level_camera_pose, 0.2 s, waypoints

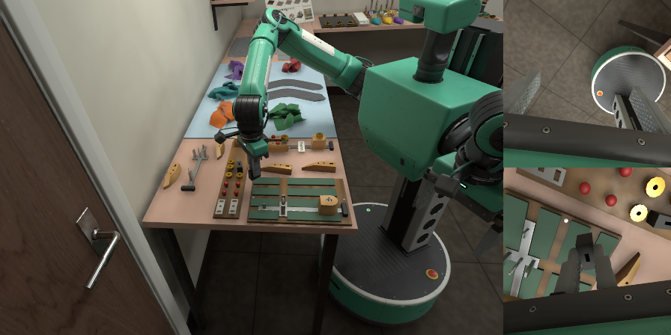R -31 579 704, 0 100 0, -46 0 89, 17. L 324 433 345, 0 100 0, -37 0 93, 110. Base. Camera 1492, -4 63 78, 100 7 0
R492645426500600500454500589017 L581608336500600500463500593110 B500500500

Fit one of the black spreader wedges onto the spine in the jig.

R495645416500600500477500597000
